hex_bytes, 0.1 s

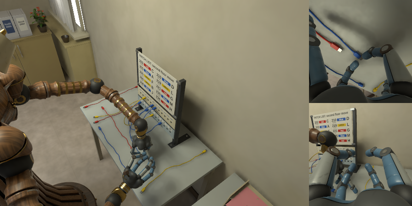R -19 1028 706, 62 -26 74, 66 68 -31, 50, tips 0 -35 179, 35 0 179, 0 35 179, -35 0 179. L -69 1238 901, 0 100 0, 86 0 50, 21, tips 0 20 163, 146 0 157, 0 -20 163, -146 0 157. Base. Camera 2049, 1 65 76, 100 -2 0

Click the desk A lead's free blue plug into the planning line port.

800800800800800800BEB8008008008008008008008008008008008008067D8854802802819E42800800800800800800800800800800800800800800800
